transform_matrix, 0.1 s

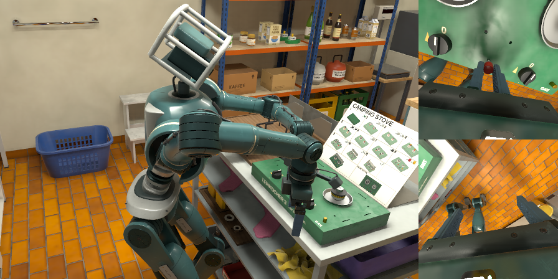R 389 -304 1036, 0 0 -100, 0 -100 0, 110. L 428 52 924, 0 0 -100, 63 -77 0, 19. Base. Camera 232 -1126 1662, -9 89 -45, 99 12 4
right matrix: 1.000 0.000 0.000 0.389 0.000 -1.000 0.000 -0.304 0.000 0.000 -1.000 1.036; gripper: 0.110
left matrix: 0.775 0.632 0.001 0.428 0.632 -0.775 -0.003 0.052 -0.001 0.003 -1.000 0.924; gripper: 0.019
base: 0.000 0.000 0.000

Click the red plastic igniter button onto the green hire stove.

left matrix: 0.774 0.633 0.001 0.428 0.633 -0.774 -0.003 0.052 -0.001 0.003 -1.000 0.921; gripper: 0.000
